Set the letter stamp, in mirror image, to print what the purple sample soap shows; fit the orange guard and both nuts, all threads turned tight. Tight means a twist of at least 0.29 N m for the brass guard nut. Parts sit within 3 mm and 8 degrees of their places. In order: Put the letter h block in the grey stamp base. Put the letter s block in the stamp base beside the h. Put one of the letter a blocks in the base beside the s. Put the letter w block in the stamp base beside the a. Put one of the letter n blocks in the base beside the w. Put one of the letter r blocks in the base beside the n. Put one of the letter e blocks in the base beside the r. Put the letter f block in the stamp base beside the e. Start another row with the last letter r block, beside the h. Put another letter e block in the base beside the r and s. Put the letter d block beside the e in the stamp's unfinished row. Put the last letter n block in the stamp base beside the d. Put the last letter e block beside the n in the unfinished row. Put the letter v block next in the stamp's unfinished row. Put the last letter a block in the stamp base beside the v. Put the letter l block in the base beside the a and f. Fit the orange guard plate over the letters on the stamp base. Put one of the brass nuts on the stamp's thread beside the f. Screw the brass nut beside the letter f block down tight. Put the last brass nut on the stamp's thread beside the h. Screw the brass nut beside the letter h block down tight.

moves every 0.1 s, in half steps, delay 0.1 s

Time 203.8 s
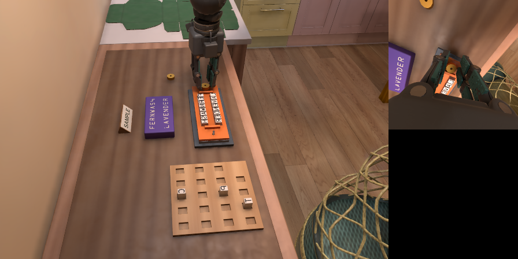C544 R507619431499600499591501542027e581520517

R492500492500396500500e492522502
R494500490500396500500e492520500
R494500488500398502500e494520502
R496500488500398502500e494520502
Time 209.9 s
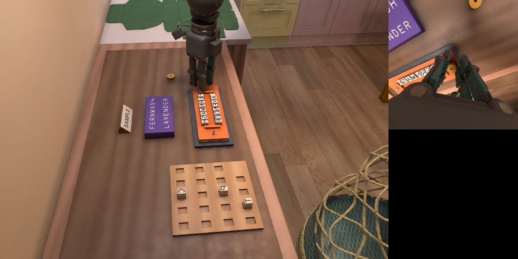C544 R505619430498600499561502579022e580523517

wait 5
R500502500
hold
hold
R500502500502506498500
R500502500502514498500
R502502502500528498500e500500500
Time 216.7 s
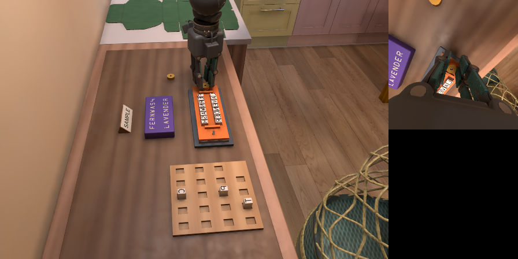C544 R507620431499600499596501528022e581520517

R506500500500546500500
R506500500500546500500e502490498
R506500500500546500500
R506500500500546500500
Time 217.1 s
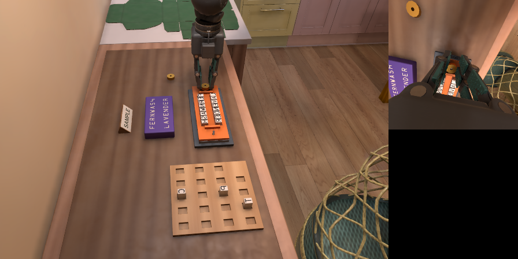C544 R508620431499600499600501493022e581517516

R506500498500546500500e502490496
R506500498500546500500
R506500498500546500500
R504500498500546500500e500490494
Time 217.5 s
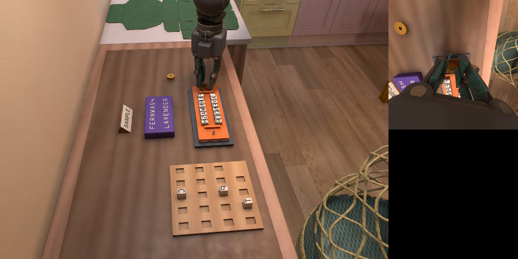C544 R509620431499600500592501460022e582514515

R504500498500542500500
R504500498500534500500
R502498498500520500500
R500498500500508500500
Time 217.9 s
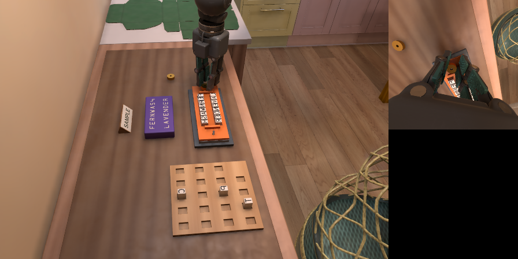C544 R510620430499600500579501439022e582512514

hold
R500498500500500500510
R500498500500500500505
hold
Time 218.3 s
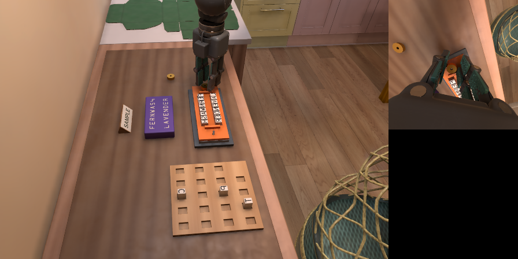C544 R510620430499600500578501438032e582512514

hold
R500500500500498500500
R498500500500486500500
R496500500500468500500e498514506
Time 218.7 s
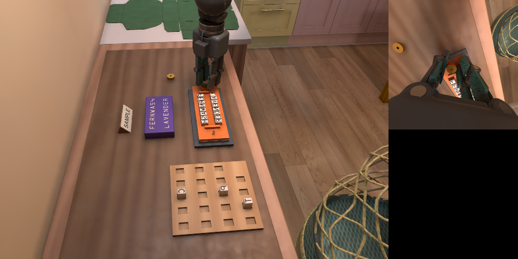C544 R510620430499600500579501439027e582512514

R494500502500438500500
R492500504500410500500e498528512
R490500502500398500500e496530512
R488500500500396500500e494528508
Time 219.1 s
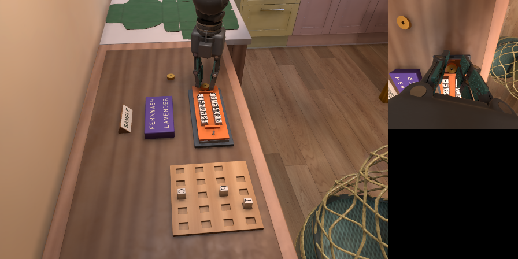C544 R508620431499600499600501496027e581518516

R488500496500396500500e494524506
R488500494502396502500e492526504
R490498492500396502500e494522504
R492500492500396500500e492520500
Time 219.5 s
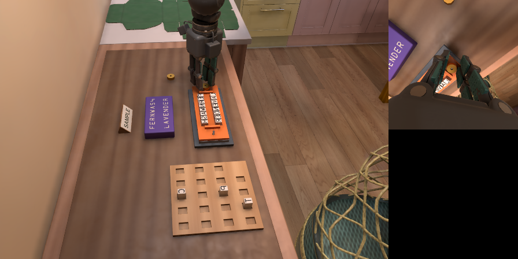C544 R506620430499600499580501560027e580522517

R494500492500410500500e494520502
R496502492500436500500e494514500
R498500496500464500473e498506500
hold
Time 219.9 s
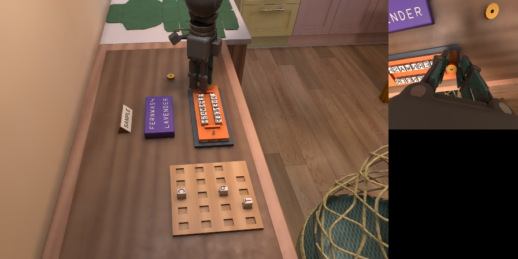C544 R505620429499600499534501594027e579526517

hold
hold
hold
hold
R500498500500506500500
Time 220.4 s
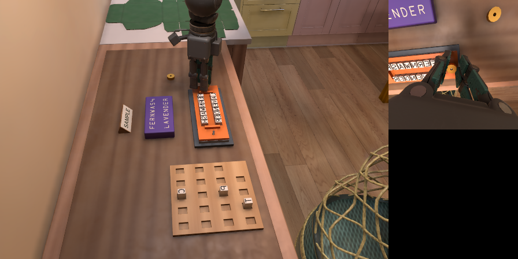C544 R505620429499600499532501595022e579526517

R500498500500514500500
R502498502500526500500
R502498504500538500500e504494502
R504498504500544500500
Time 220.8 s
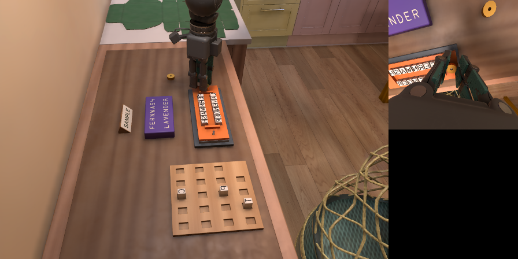C544 R505620429499600499545501589022e579525517

R504498504500546500500
R504498504500546500500e504490500
R504498502500546500500
R504498502500546500500e504494502
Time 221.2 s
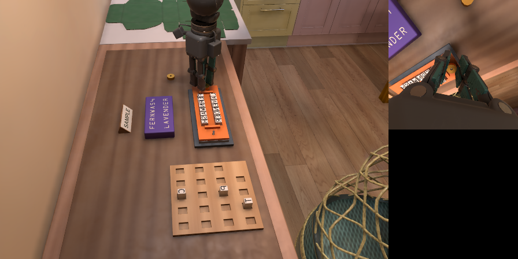C544 R506620430499600499573501569022e580523517

R504498502500548500500
R506498502500548500500
R506498502500546500500e504490500
R506498502500546500500
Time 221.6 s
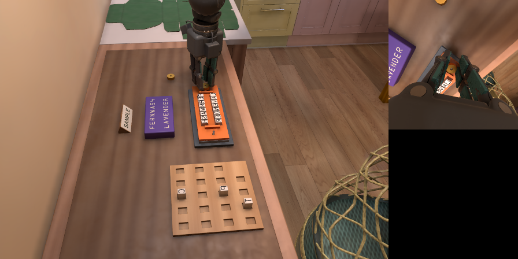C544 R507620431499600499594501535022e581520517

R506498500500546500500
R506498500500546500500e504488498
R506498500500546500500
R506498500500546500500e502492498
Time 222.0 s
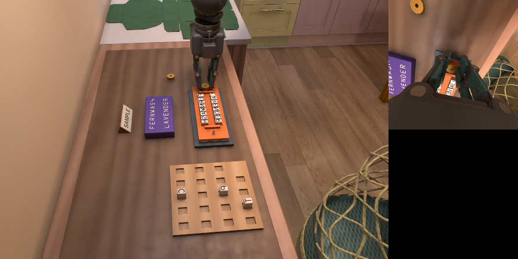C544 R508620431499600499600501501022e581518516

R506498498500546500500
R506498498500546500500
R504498498500546500500e500490494
R504498498500540500500
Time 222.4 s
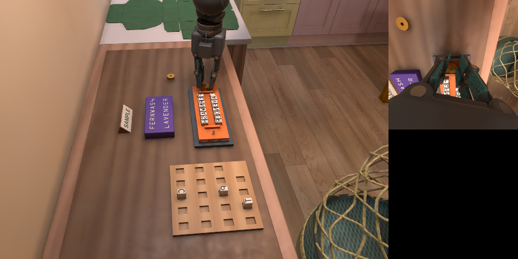C544 R509620431499600500594501467022e582516515

R504498498500532500500
R502498498500520500500
R500498498500508500500
R500498500500502500500
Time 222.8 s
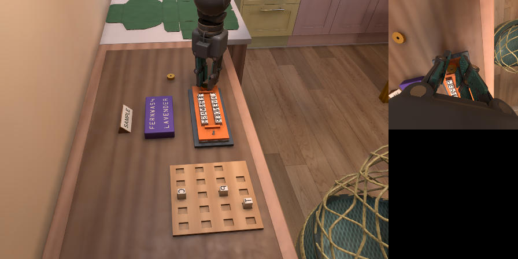C544 R510620431499600500588501453022e582514514

R500498500500500500510
R500498500500500500505
hold
hold
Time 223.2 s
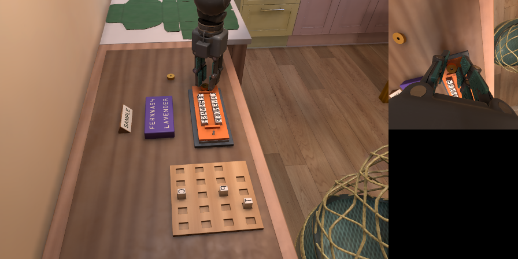C544 R510620431499600500588501452027e582514514

R500500500500498500500
R498500500500486500500
R496500500500468500500e498514506
R494500500500438500500
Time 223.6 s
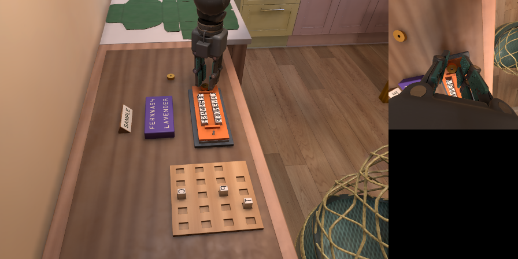C544 R509620431499600500591501459027e582514515

R490500502500412500500e498524510
R488500500500400500500e496528510
R488500496500396500500e494528508
R488500494500396500500e492526504
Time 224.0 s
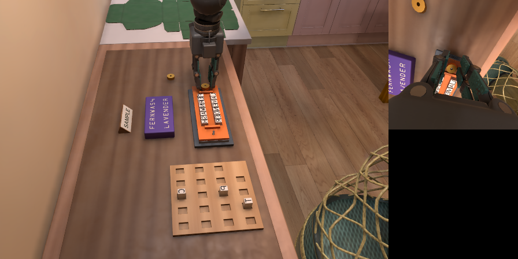C544 R507620431499600499598501522027e581519516

R490500492500396500500e492524502
R492500492500396502500e494520502
R494498490500396502500e494520502
R496500490500408500500e494520502
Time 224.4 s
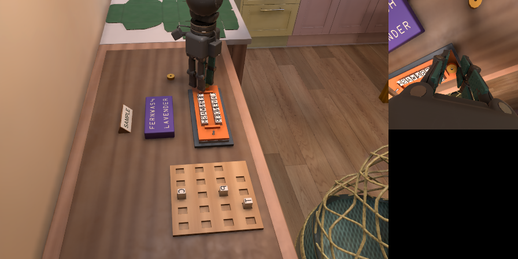C544 R505620429499600499546501589027e579525517

R496500492500436500500
R498500496500464500473
hold
hold
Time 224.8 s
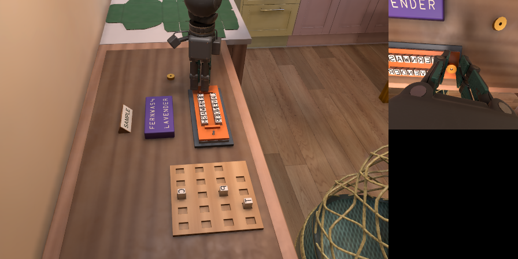C544 R505620428500600499515501599022e578527517

hold
hold
hold
R500500500500506500500
R502500502500514500500
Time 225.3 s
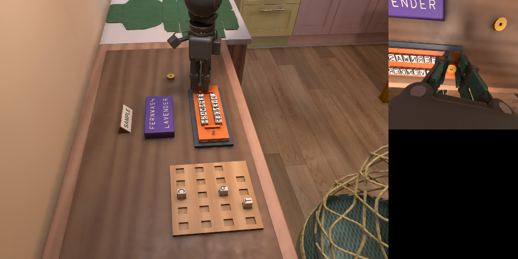C544 R505620428499600499516501599021e578527517

R502500502500526500500
R502500504500538500500e504494502
R502500504500546500500
R504500504500548500500e504494502
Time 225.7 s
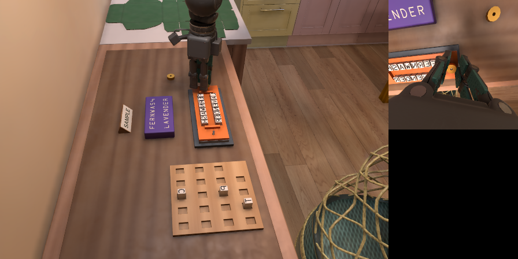C544 R505620429499600499537501593021e579526517

R504500504500546500500
R504500504500546500500
R504500504500546500500e502494500
R504500502500546500500
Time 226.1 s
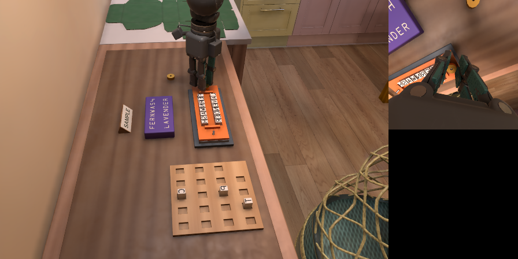C544 R506620430499600499570502571021e580523517

R504500502500546500500
R504500502500546500500e504492500
R506500502500546500500
R506500502500546500500
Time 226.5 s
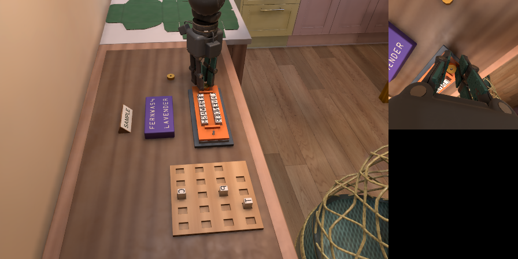C544 R506620431499600499588501547021e580522517

R506500500500546500500e502492498
R506500500500546500500
R506500500500546500500
R506500500500546500500e502490498
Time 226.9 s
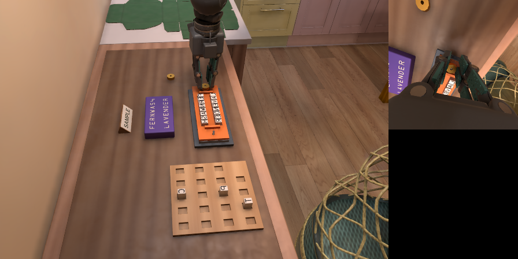C544 R508620431499600500600501510021e581518516

R506500498500546500500
R504500498500546500500
R504500498500542500500
R504500498500534500500e502496500
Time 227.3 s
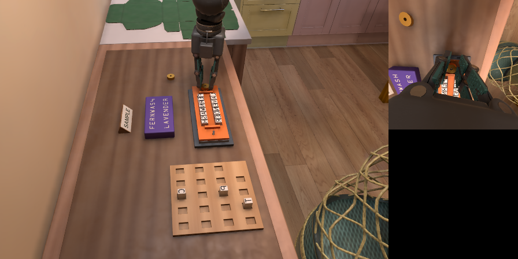C544 R509620431499600500597501476021e581516515

R502500498500520500500
hold
hold
R500500500500500500510
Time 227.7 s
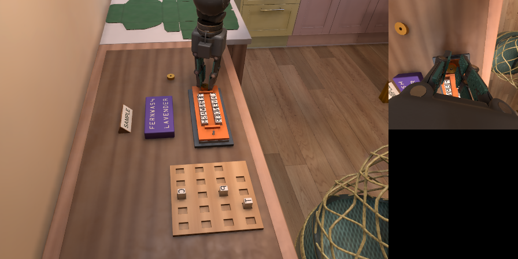C544 R509620431499600500595501468021e581516515

R500500500500500500506
hold
hold
R500498498500498500500
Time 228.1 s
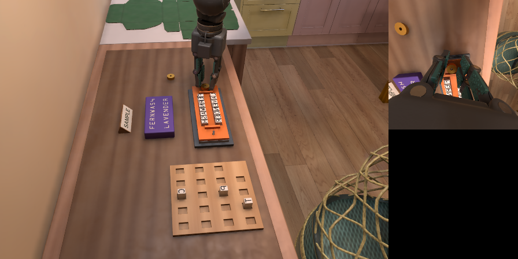C544 R509620431499600500595501468027e581516515

R498498500500486500500
R496500500500468500500
R492500500500438500500e498518508
R490500500500412500500e498524510
